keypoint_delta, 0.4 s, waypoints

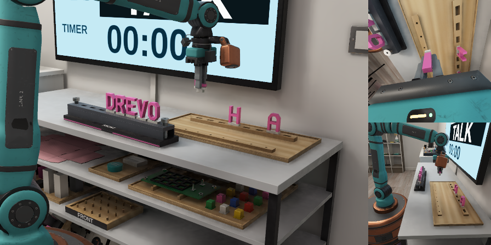R 60 243 1430, 0 100 0, 62 0 79, 13. Base. Camera 416, 1 25 97, 100 -3 0

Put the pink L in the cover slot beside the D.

R319501541508500510492500489 B500500500
